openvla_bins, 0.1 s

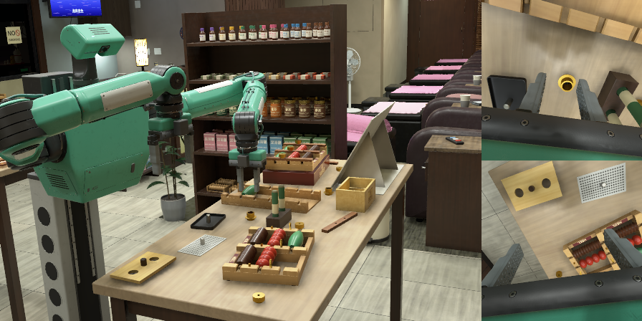R -168 8 1399, 5 97 24, 58 -22 78, 110. L 27 86 1789, 5 97 23, 92 5 -40, 42. Base. Camera 608, -5 -97 -24

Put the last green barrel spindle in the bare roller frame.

128 128 128 128 128 128 255 129 123 146 128 129 129 97 128 128 128
